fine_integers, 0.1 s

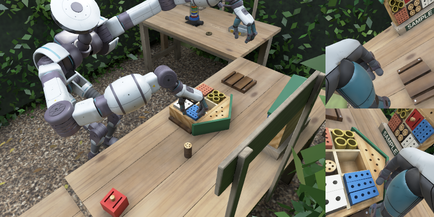R 882 -98 124, -2 0 -100, 89 46 -1, 47, tips 22 24 154, 30 91 155, 5 92 155. L 940 471 243, 0 0 -100, -95 30 0, 51, tips 21 -23 153, 30 -94 155, 6 -94 154. Camera 1230 -882 940, -40 62 -68, 87 49 -7
88238,-9832,12447,-16252,-26730,148,4664,2155,2438,15366,3020,9106,15451,521,9178,15478,94037,47103,24283,-18540,25306,-25,5059,2115,-2255,15286,3020,-9358,15476,557,-9350,15440

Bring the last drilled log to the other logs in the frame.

89981,-14834,12403,-16268,-26732,128,4665,2137,2379,15366,3015,9090,15449,525,9141,15476,94057,47072,24399,-18534,25306,-25,5063,2131,-2220,15289,3018,-9363,15473,560,-9356,15435
